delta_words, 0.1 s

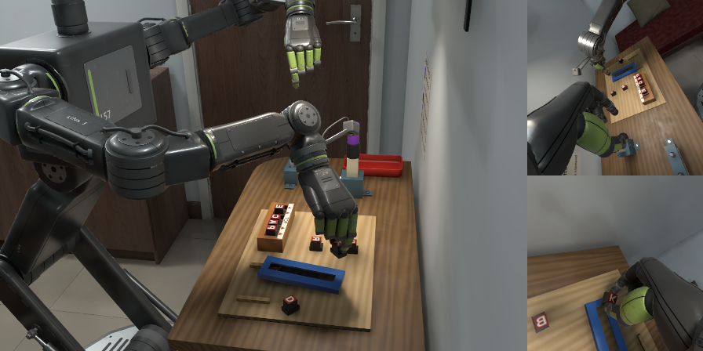R 104 531 794, 1 100 0, 44 -1 -90, 4, tips 15 33 124, 16 61 125, 7 44 63, -10 42 57, -22 41 51. L 53 341 1163, 0 100 1, 3 -1 100, 20, tips 15 -22 124, 15 -71 125, 7 -43 74, -10 -40 66, -21 -39 60. Base. Camera 625, -2 44 90, 100 5 0

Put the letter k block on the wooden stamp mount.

R left 18 up 2 away 30 cw 22 tipleft 1 close 4t503528488i504474488m500501500r500501499l500500500 L down 1i500500500m500500500r500500499l499500499
